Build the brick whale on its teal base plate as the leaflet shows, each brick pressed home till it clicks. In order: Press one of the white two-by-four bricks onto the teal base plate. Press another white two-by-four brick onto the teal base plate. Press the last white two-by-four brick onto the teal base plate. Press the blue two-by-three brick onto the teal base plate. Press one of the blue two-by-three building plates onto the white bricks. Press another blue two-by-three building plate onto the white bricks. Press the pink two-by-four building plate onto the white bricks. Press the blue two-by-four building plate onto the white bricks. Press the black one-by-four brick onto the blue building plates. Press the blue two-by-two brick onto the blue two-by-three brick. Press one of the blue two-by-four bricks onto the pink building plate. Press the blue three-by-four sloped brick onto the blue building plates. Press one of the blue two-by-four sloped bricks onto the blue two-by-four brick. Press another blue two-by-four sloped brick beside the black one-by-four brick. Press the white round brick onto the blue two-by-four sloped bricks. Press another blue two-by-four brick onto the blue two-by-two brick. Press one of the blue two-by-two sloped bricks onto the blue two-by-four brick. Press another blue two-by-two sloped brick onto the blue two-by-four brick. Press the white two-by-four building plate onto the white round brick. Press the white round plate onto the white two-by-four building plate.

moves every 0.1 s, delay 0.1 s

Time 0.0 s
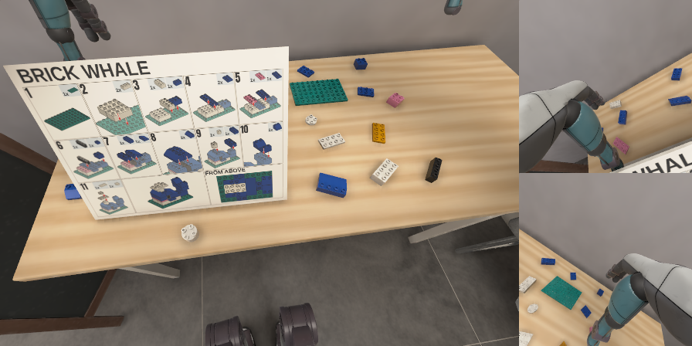C560 R573538371500600501481499598119t521486652i530630654m506630655e655548287 L423556346500600499518499402119t522514652i530370654m506370654e342545256 E489561

hold
R500499500 L500501500
R500496500e501494498 Le500498498
R500493500e502489497
R501489499e502486497 Le500493496
R500487499e501485498 L500502500e499493495
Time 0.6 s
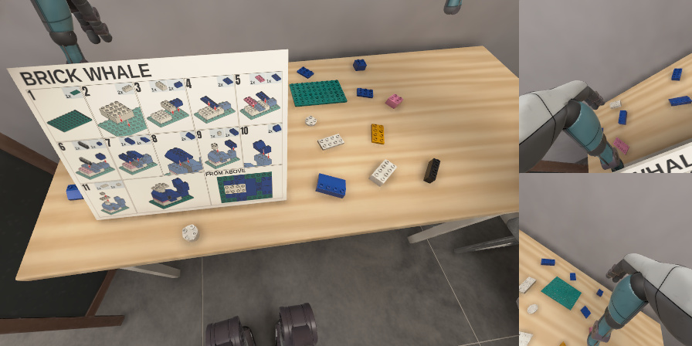C560 R573538372500600501482499598119t521486652i530630654m506630655e655547287 L423558347500600499518499402119t522514652i530370654m506370654e342546255 E489561

R500484500e501483498 Le500490494
R500482500e500481498 Le500489493
R500481500e500480498 Le500488492
R500480500e500479498 Le500487492
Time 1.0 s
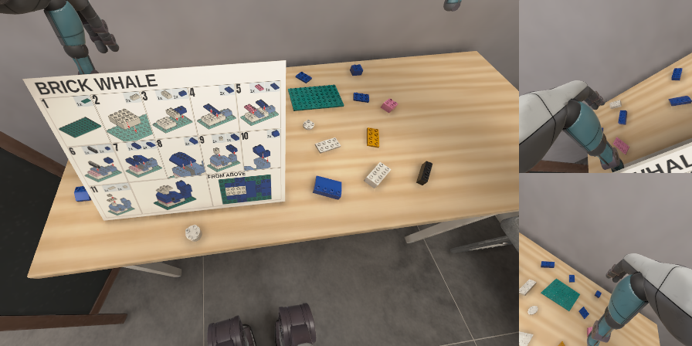C560 R573537373500600501482499598119t521486652i530630654m506630655e655546288 L423564348500600499518499402119t522514652i530370654m506370654e341548255 E489561

R500480500e500479498 Le499487492
R500480500e500479498 Le500487492
R500480500e500479498 Le500487492
R500481501e500480498 Le500486493
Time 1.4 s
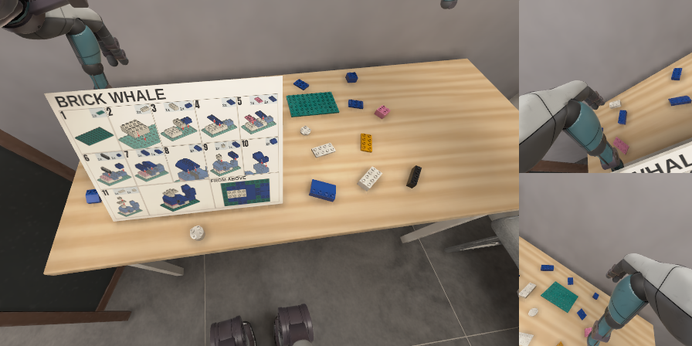C560 R573537375500600501482499598119t521486652i530630654m506630655e654546290 L422573350500600499518499402119t522514652i530370654m506370654e341551254 E489561

R500483500e500482498 Le500488494
R500485500e500485499 L499500500e500490495
R500488501e500487499 L500499500e500491496
R500491501e500490499 L500499500e500493497
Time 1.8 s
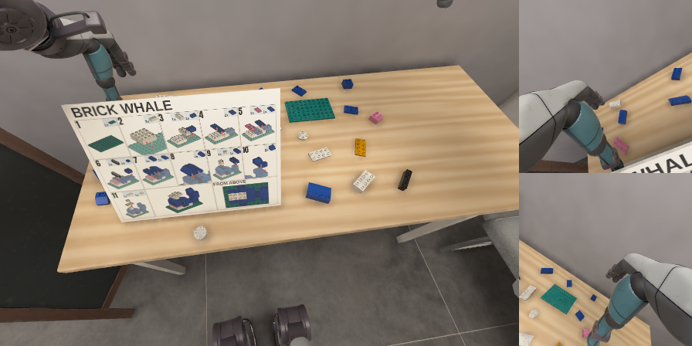C560 R572538377500600501481499598119t521486652i530630654m506630655e654546291 L422581352500600499518499402119t522514652i530370654m506370654e341554253 E489561

R500494500e500493499 Le500494498
Re500497499
R500500500
hold
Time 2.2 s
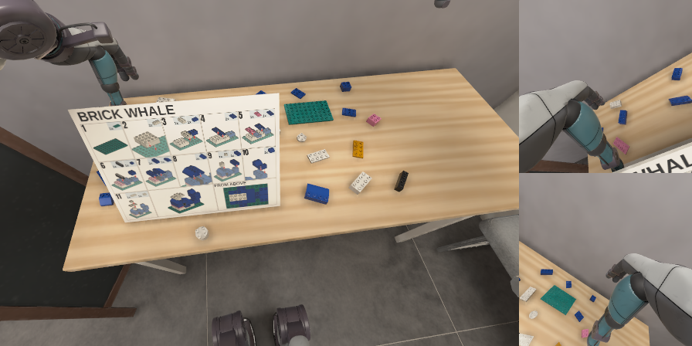C560 R572539378500600501481499598119t521486652i530630654m506630655e653546292 L422584353500600499518499402119t522514652i530370654m506370654e340555253 E489561

hold
hold
B500500498
B502502490
B505505476
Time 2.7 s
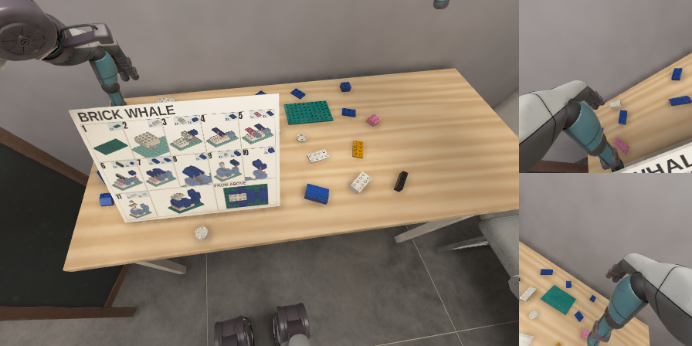C560 R572539378500600501481499598119t521486652i530630654m506630655e654546291 L422584353500600499518499402119t522514652i530370654m506370654e341555253 E489561

B509509460
B512511447
B515513437
B516514431
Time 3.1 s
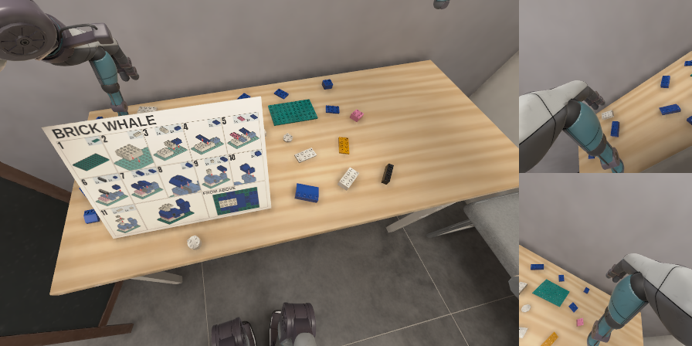C560 R572539378500600501482499598119t521486652i530630654m506630655e653546292 L422584353500600499518499402119t522514652i530370654m506370654e340555253 E489561

B516515428
B516514429
B515513434
B513512442
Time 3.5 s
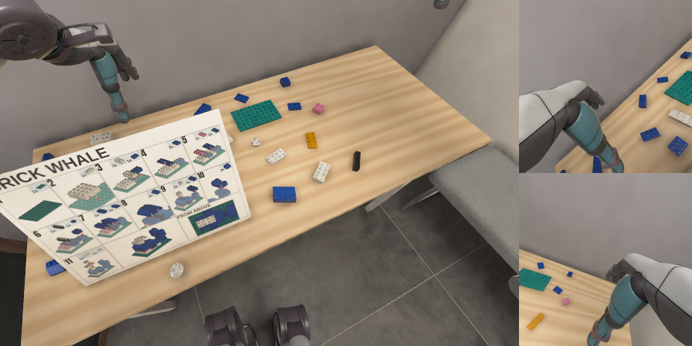C560 R572539378500600501481499598119t521486652i530630654m506630655e654546292 L422584353500600499518499402119t522514652i530370654m506370654e341555253 E489561

B510510453
B507507467
B504503482
hold
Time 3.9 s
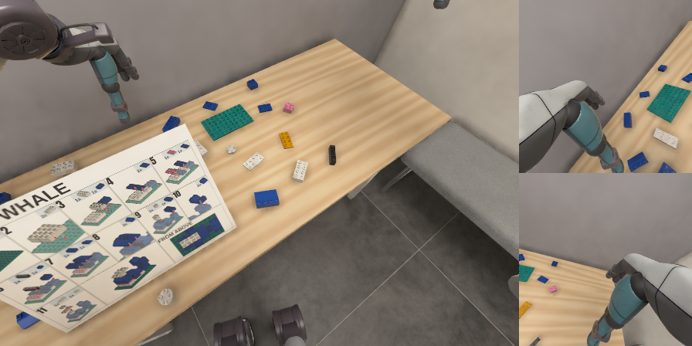C561 R572539378499600501481499598119t521486652i530630654m506630655e654546291 L422584353500600499518499402119t522514652i530370654m506370654e341555253 E489561

hold
hold
hold
hold
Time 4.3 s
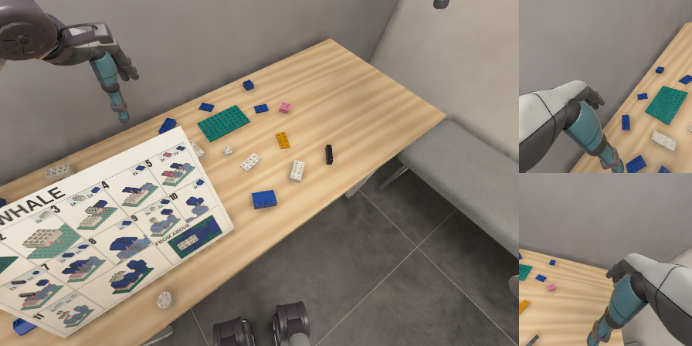C560 R572539378500600501481499598119t521486652i530630654m506630655e653546292 L422584353500600499518499402119t522514652i530370654m506370654e340555253 E489561

hold
E502499
E519488
E546469
E571452
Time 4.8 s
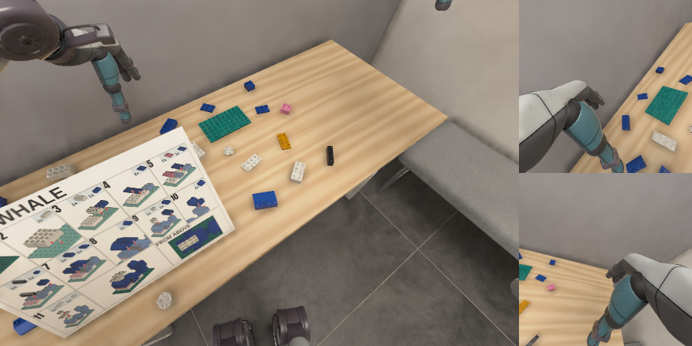C560 R573539378500600501482499598119t521486652i530630654m506630655e654546291 L422584353500600499517499401119t522514652i530370654m506370654e341555253 E490561

E579446
E564456
hold
hold
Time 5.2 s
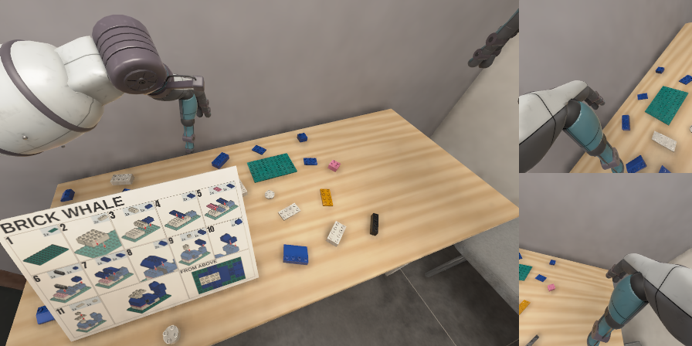C550 R609542348500600501510499600119t521486652i530630654m506630655e663549242 L458587366500600499490499401119t522514652i530370654m506370654e352558292 E506550

hold
hold
hold
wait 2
Lm500501500
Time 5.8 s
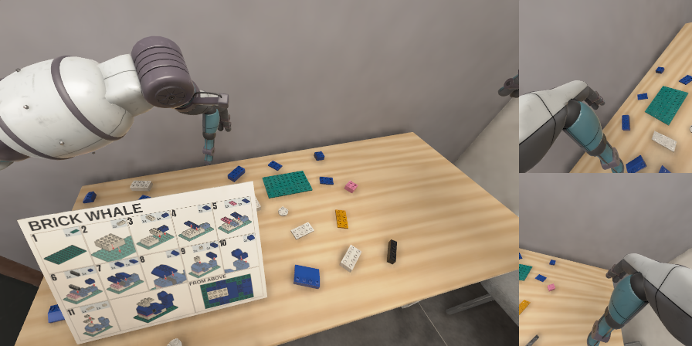C546 R619543337500600501519499598119t521486652i530630654m506630655e663550226 L470589368500600499481499402119t522514652i530370654m506370654e358559304 E511546

Li498500500m500518500
Li495500500m500549485
Li493500499m502566457
Li494500499m503553443
Lm503525456
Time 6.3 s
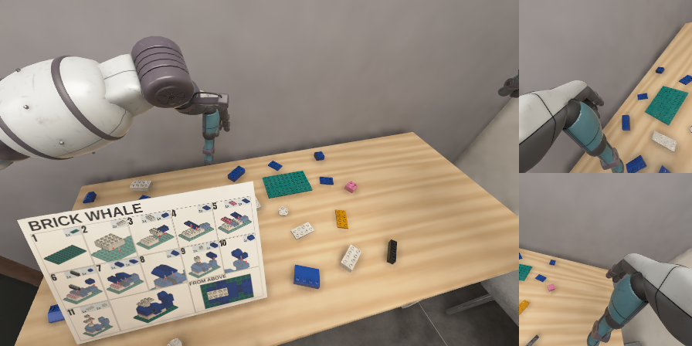C546 R619543337500600501519499598119t521486652i530630654m506630655e663550226 L470589368500600499481499402097t522514652i525371653m506421637e358559304 E511546

hold
Lm500501494
hold
hold
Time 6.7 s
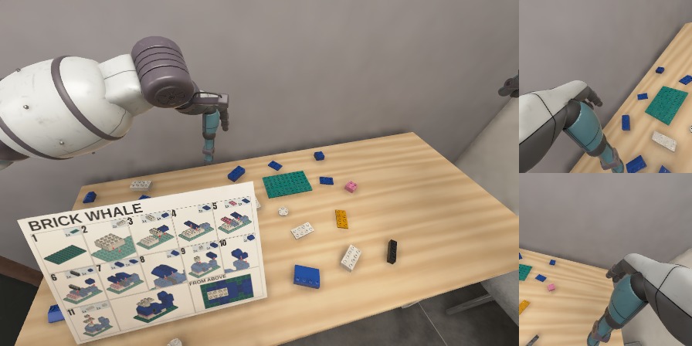C546 R619543337500600501519499598119t521486652i530630654m506630655e663550226 L470589368500600499481499402085t522514652i522371653m509445594e358559304 E511546

Le498492500
Le497483501
Le496478501
Le495478500
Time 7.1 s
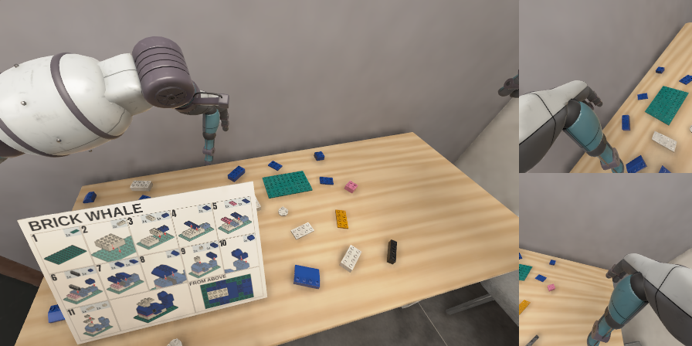C546 R619543337500600501519499598119t521486652i530630654m506630655e663550226 L470589368499600499481499402085t522514652i522371653m508445593e357556305 E511546

L500499500e496479500
Le497480500
Le497479500
Le498480500
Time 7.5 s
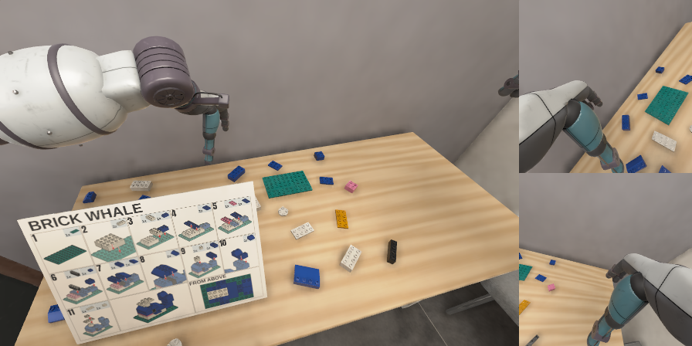C546 R619543337500600501519499598119t521486652i530630654m506630655e663551226 L470589368499600499481499402085t522514652i522371653m508445593e355547305 E511546

Le499481500
Le498481499
Le500481500
L501500500e499481500
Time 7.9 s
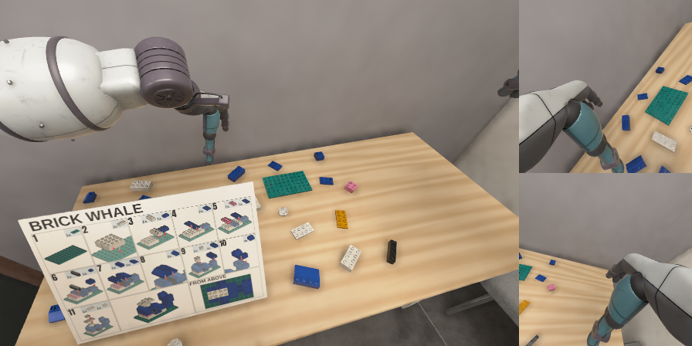C546 R619544337500600501519499598119t521486652i530630654m506630655e663551226 L470589368499600499481499402085t522514652i522371653m508445593e355538305 E511546

Le499482500
Le500481500
Le501480500
Le502479500
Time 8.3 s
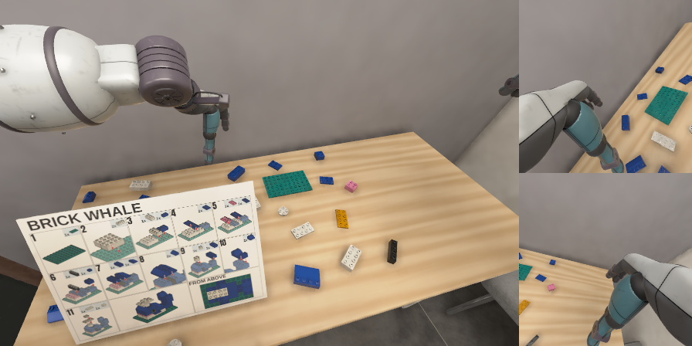C546 R619543336500600501519499598119t521486652i530630654m506630655e663550226 L470588368499600499481499402085t522514652i522371653m508445593e355530305 E511546

Re500499499 Le501480499
Le502480499
hold
Le501494500
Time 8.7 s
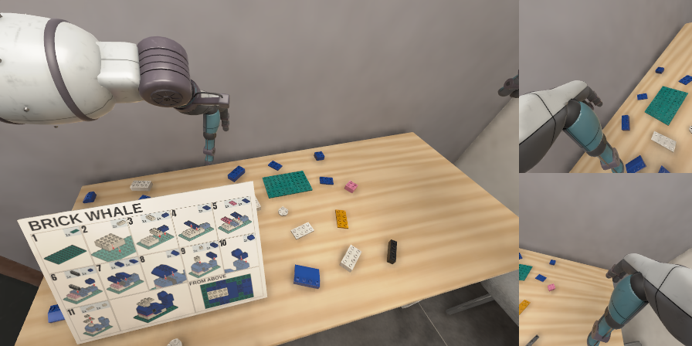C546 R619543337500600501519499598119t521486652i530630654m506630655e663551226 L470589368500600499481499402085t522514652i522371653m508445593e355521305 E511546

L500500500
hold
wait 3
L499500500i500502501
L493500501t500496501i500511502
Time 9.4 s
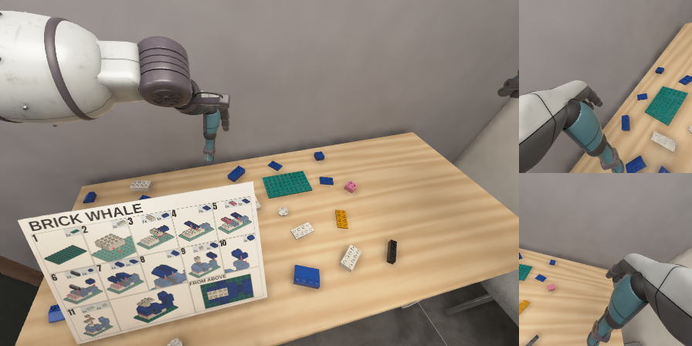C546 R619543337500600501519499598119t521486652i530630654m506630655e663551226 L470589368499600499481499402085t522514652i522371653m508445593e356520305 E511546

L483500502500499500500t500493502i500514502
L467500503500498500500t500490501i500514501e479504476
L452501504500497500500t500490501i500511500e471506465
L440504505501497499500t500489500i500511500e466514455
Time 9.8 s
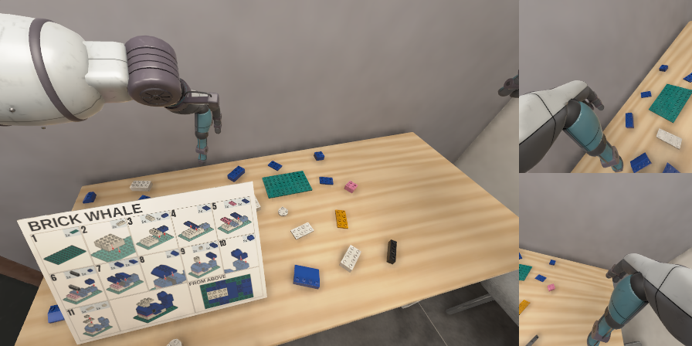C546 R619543337500600501519499598119t521486652i530630654m506630655e663551226 L465589369499600499482499402074t522509653i522383655m508445593e350521299 E511546

L434509506501496500500t500490500i500511500e467516452
L432521505500495500500t500491500i500511500e470518453
L433532506500496500500t500491500i500511500e475519455
L434540507500496500500t499491500i499505500e480517458
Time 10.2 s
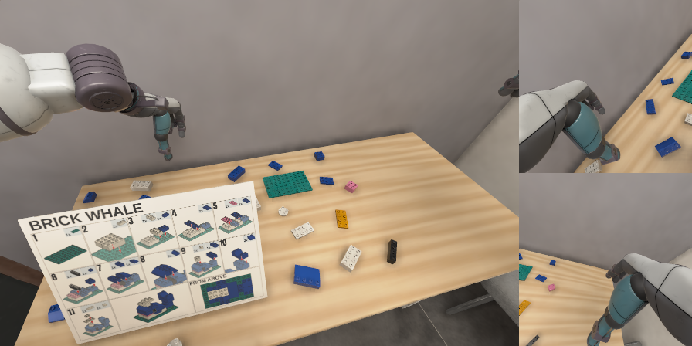C546 R619543337500600501519499598119t521486652i530630654m506630655e664551226 L436593372500600500488500401051t522494654i522399655m508445593e337527280 E511546

L438544506500496500500t500491500i500504500
L446545505501497500500t500491500i500503500
L454546504501497501500t500491500
L463542504501497501500t500496499i501508499m500500499
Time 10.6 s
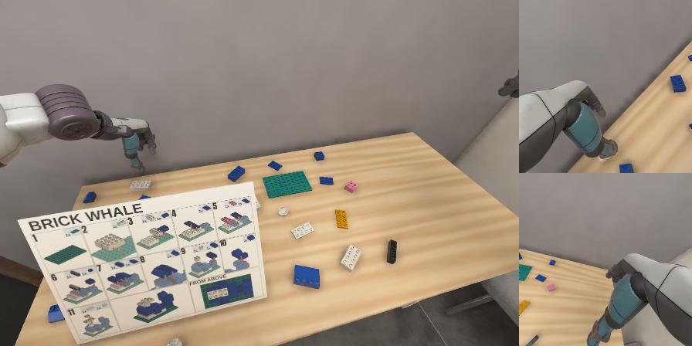C546 R619543337500600501519499598119t521486652i530630654m506630655e663551226 L412609374501600500493500400039t521485654i522405655m508445593e330534264 E511546

L472538503t500501500i500501500
L482528501500499500500t500499500
L489518501t500497500
L495508501t500497500m500500501
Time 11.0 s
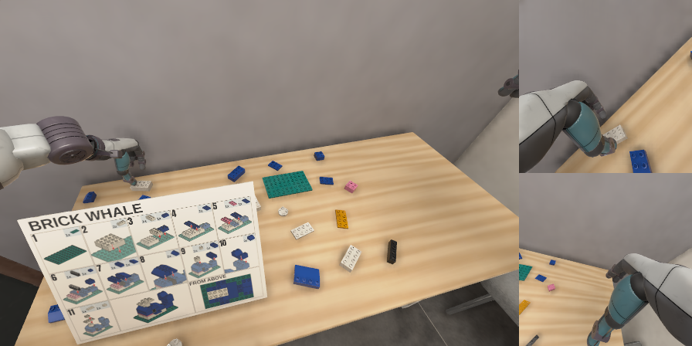C546 R619543337500600501519499598119t521486652i530630654m506630655e663551226 L397628375500600500496500400032t521480654i522409655m509445592e329537261 E511546

hold
hold
hold
hold
L500504499
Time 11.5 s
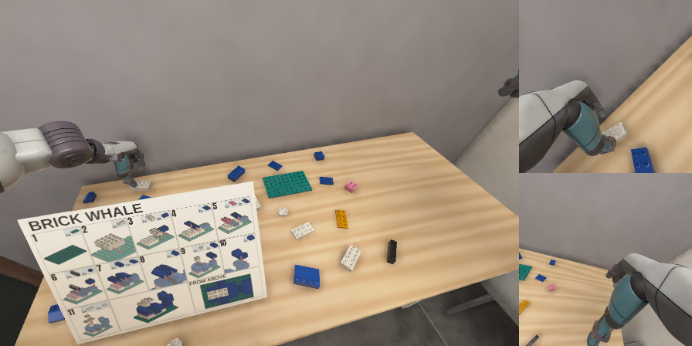C546 R619543337500600501519499598119t521486652i530630654m506630655e663551226 L395630376500600500496500400030t522477654i522408655m509446593e329537261 E511546

L499508497
L499510497
L499511497500499500500
L499516498
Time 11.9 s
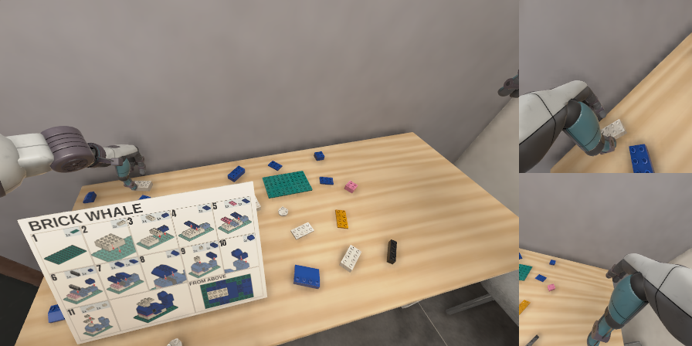C546 R619543337500600501519499598119t521486652i530630654m506630655e663551226 L395633375500600500496500400030t522477654i522408655m509446593e329537261 E511546

L500520500
L500519500
L500513500
L500507500
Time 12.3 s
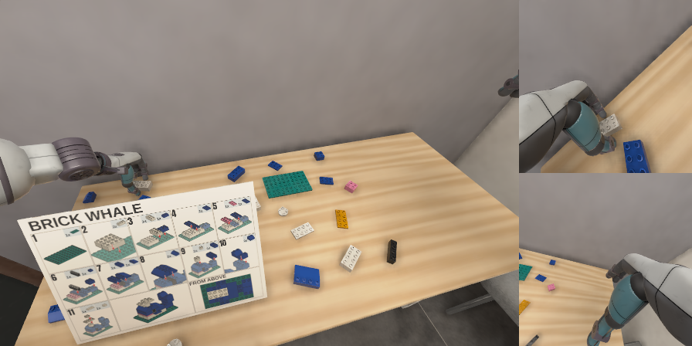C546 R619543337500600501519499598119t521486652i530630654m506630655e663551226 L395640374500600500497500400030t522477653i522408655m509446593e330538263 E511546

hold
L499504499t500499500
hold
L499503500
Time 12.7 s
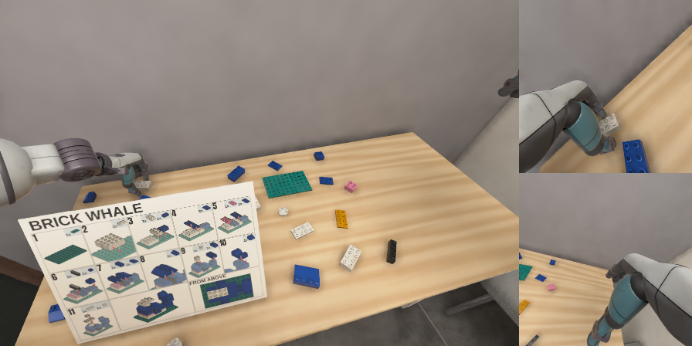C546 R619543337500600501519499598119t521486652i530630654m506630655e663551227 L395641375500600500497500400030t521477653i522407655m509446593e330538264 E511546

L499498500
L499494500t501499500
L500493500
Lt500498500i500502500
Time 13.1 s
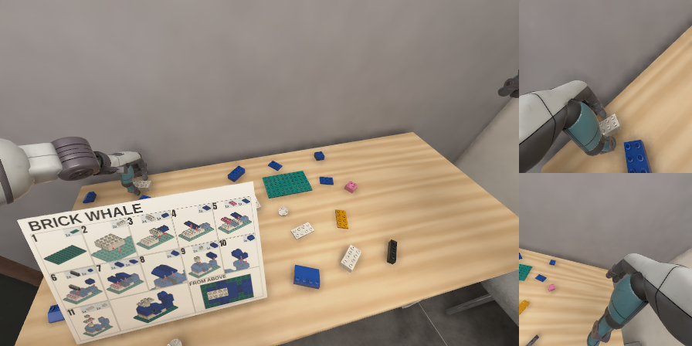C546 R619543337500600501519499598119t521486652i530630654m506630655e663551226 L395639374500600500497500400029t521476653i522407655m509446593e330538263 E511546

Lt500495500i501506500
hold
Lt500495500i501506500
Lt500496500i500505500
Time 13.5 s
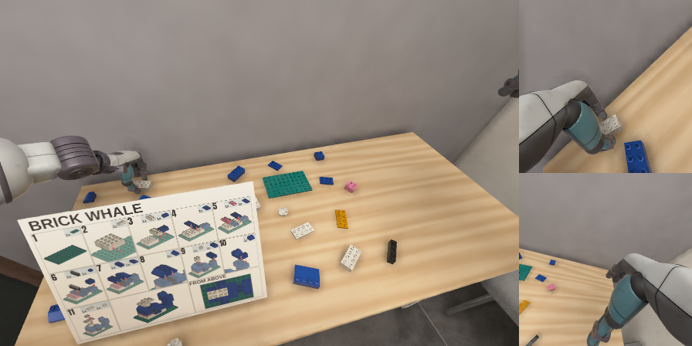C546 R619543337500600501519499598119t521486652i530630654m506630655e663551226 L395639374500600500497500400022t522472653i523413655m509446593e330538263 E511546

Lt500496500i500505500
Lt500496500i500505500
Lt500495500i501505500
Lt500499500i500501500
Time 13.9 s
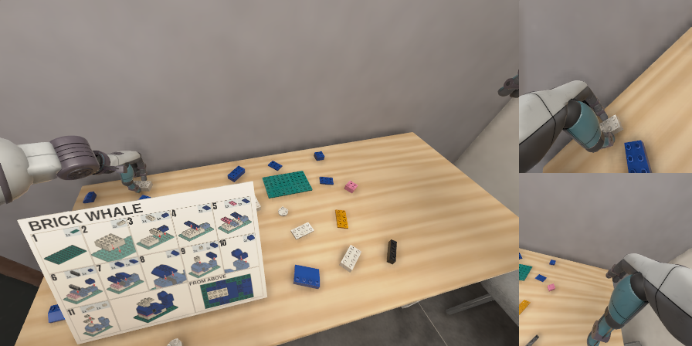C546 R619543337500600501519499598119t521486652i530630654m506630655e663551226 L395639374500600500497500400015t522468654i523418655m509446593e330538263 E511546

Lt500492498i501508498m500500498
Lt501484495i502516495m500501496
Lt502478493i504522492
L500499500i503521493m500500496
L500492500t502478494i503521493m500500496
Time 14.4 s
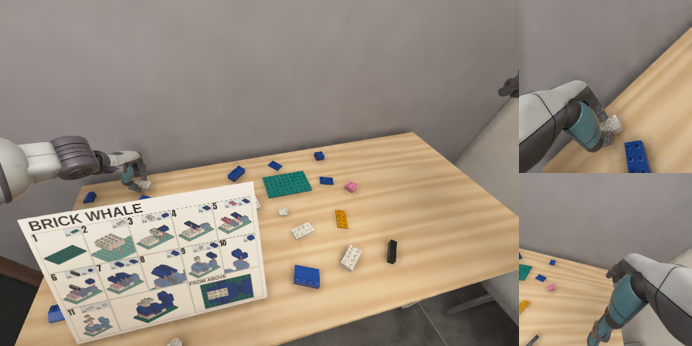C546 R619543337500600501519499598119t521486652i530630654m506630655e663551226 L395639374500600500497500400012t522466653i523420654m509446590e330538263 E511546

L501484500500501500500m500500496
L505476500500504500500m500500496
L512473501500508500500
L526480502500515500500m500500496
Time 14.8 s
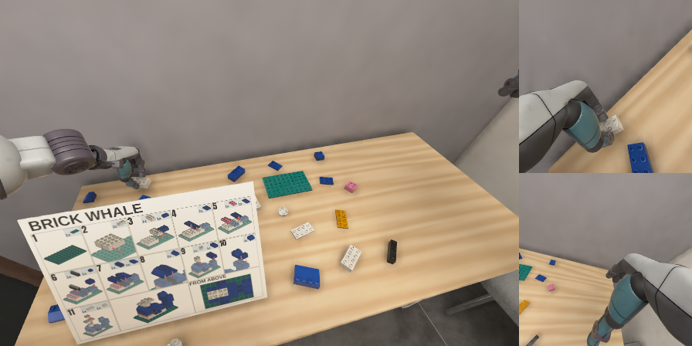C546 R619543337500600501519499598119t521486652i530630654m506630655e663551226 L395634374500600500496500400013t521466653i523421654m509446586e329537261 E511546

L538491503500522501500e505495518
L549498505500528501500m500500496e510493529
L555499506500533500500e514494535
L558501504499535499500e517494539
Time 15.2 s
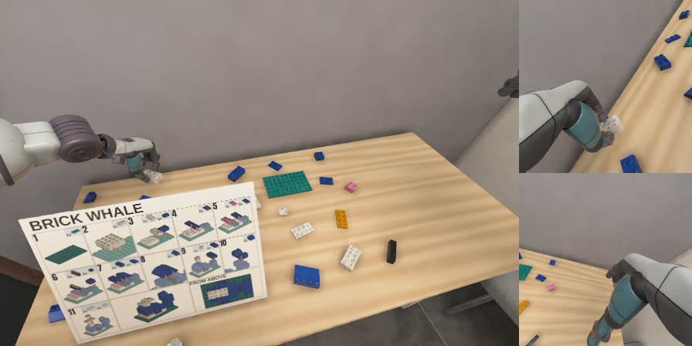C546 R619543337500600501519499598119t521486652i530630654m506630655e663551227 L411627376499600501464500407013t521466653i523421654m509446581e331535267 E511546

L559500504500535499500t503477494m500498499e522494544
L559500505500535500500e525494546
L559500505500535500500e531498550
L560500505500535499500e533502548
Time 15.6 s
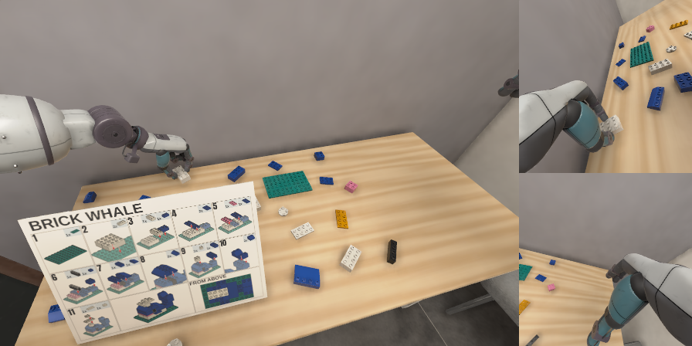C546 R619543337500600501519499598119t521486652i530630654m506630655e663551227 L436627377499600501422500437013t521466653i523421654m509444579e340533286 E511546

L559501505499535499500e538506549
L559500505499535500500
L559501504500535500500
L559500504500535500500e551514546
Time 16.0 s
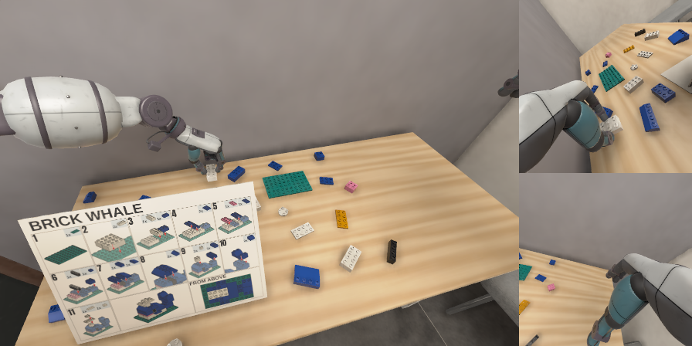C546 R619543337500600501519499598119t521486652i530630654m506630655e663551227 L458627379500600500402500478013t521466653i523421654m509444579e356535307 E511546

L559501504500535500500e558512546
L559500504500535500500e563511543
L559500504500535500500e569511540
L558500504500535501500e574510536
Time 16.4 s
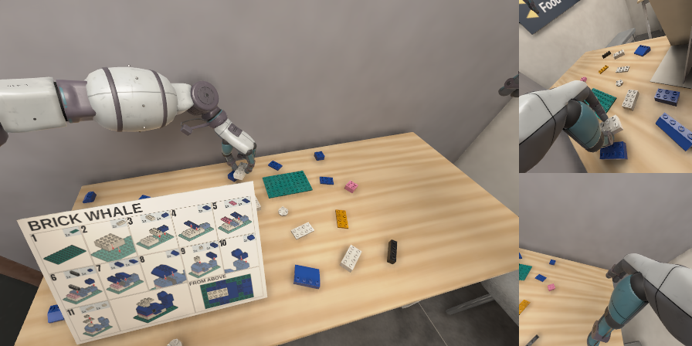C546 R619543337500600501519499598119t521486652i530630654m506630655e663550227 L483627380500600500405500530013t521466653i523421654m509444579e381540326 E511546

L558501504501535501500e578509531
L555500504501533501500e580507526
L551500504500530501500e577505518
L544501503501526501500e569504512
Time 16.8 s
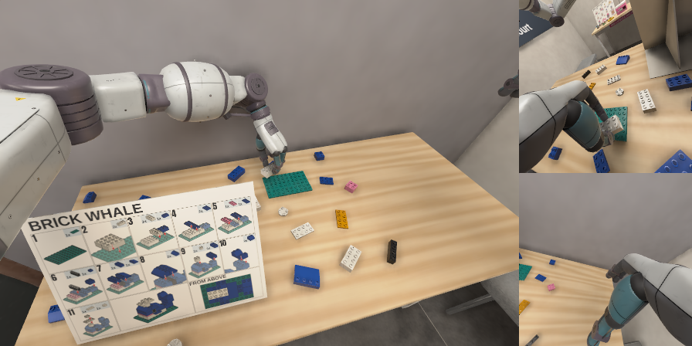C546 R619543337500600501519499598119t521486652i530630654m506630655e663551226 L511627382501600500438500578013t521466653i523421654m509444579e413545339 E511546

L537501503501522501500e560502506
L528506502501517501500e550504503
L522512502501513501500e541507500
L515514502501509500500e528508499
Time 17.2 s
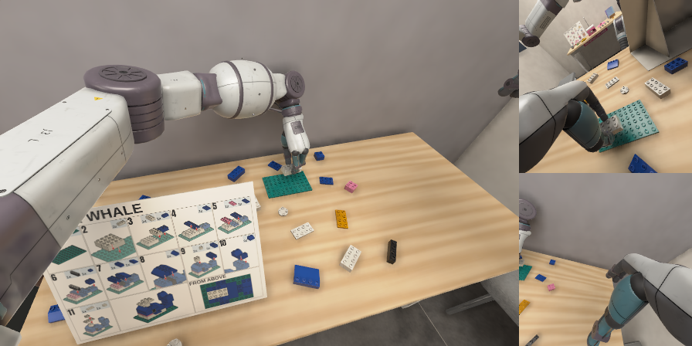C546 R619543337500600501519499598119t521486652i530630654m506630655e663551227 L527628383501600500467501594013t521466653i523421654m509444579e440547343 E511546

L509511501501506500500
L503507501
hold
hold
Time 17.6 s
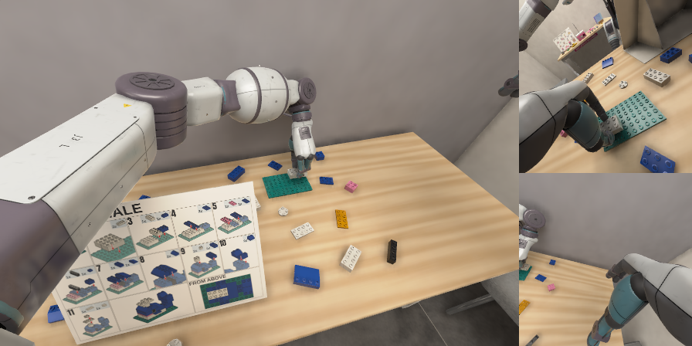C546 R619543337500600501519499598119t521486652i530630654m506630655e663551226 L532632384501600500477500597013t521466653i523421654m509444579e449550342 E511546

L499500500t504477493i503520494
hold
hold
hold
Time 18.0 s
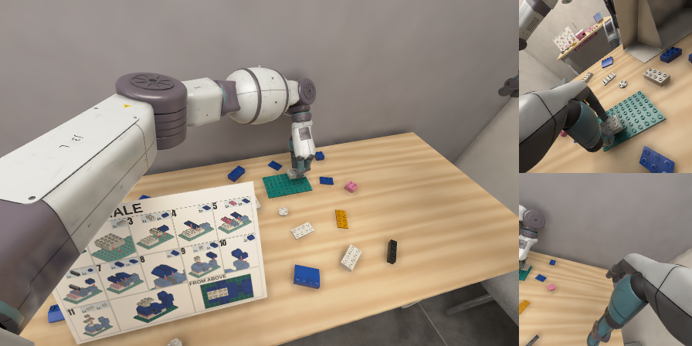C546 R619543337500600501519499598119t521486652i530630654m506630655e663551226 L532633384501600501477500597013t522466653i523420654m509444579e449550342 E511546

hold
hold
L498501499500500501500
L496503498501500502500
L495504498
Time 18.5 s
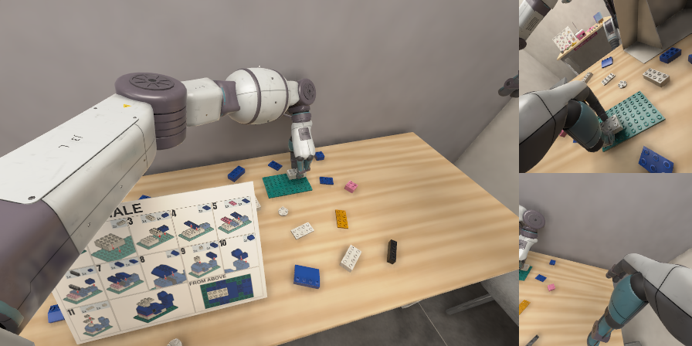C546 R619543337500600501519499598119t521486652i530630654m506630655e663551226 L532633384500600501477500597013t522466653i523420654m509444579e449550342 E511546

L496503499
L498503500
L499503500
L500504500
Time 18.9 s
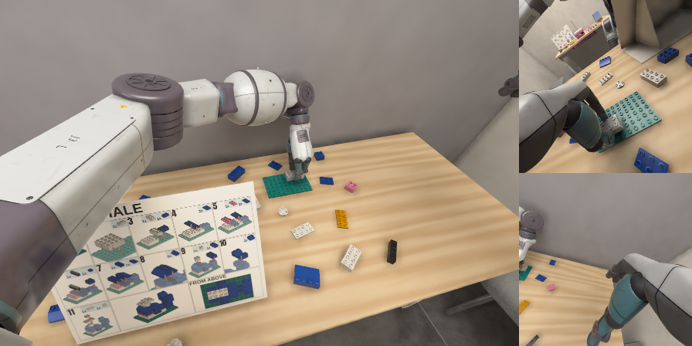C546 R619543337500600501519499598119t521486652i530630654m506630655e663551226 L530634383499600501477498597013t522466653i523420654m509444579e447550342 E511546

L500505500
hold
L500502500
hold
hold
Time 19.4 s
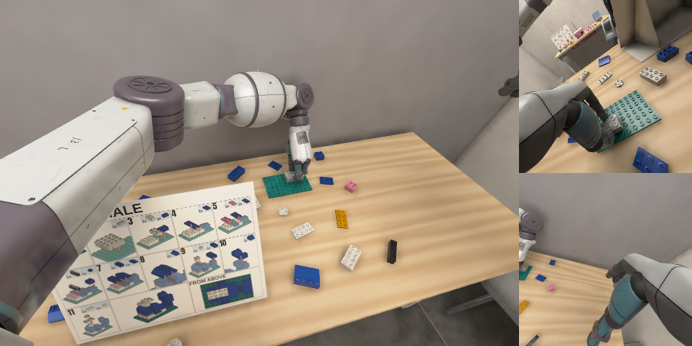C546 R619543337500600501519499598119t521486652i530630654m506630655e663551226 L530636383499600501477498597013t522466653i523420654m509444579e447551342 E511546

hold
L500506500t503474492i504525492
L500511500t503473491i504526491
L500513500
L500515500500500501500t503473491
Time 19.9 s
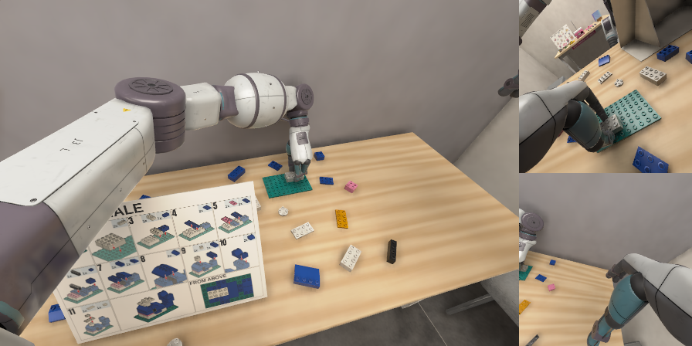C546 R619543337500600501519499598119t521486652i530630654m506630655e663551227 L530636384499600502477498597013t522465653i523420654m509444579e448552343 E511546

L500514500t502473491i505527490
hold
L500510500e502500500
L499507500
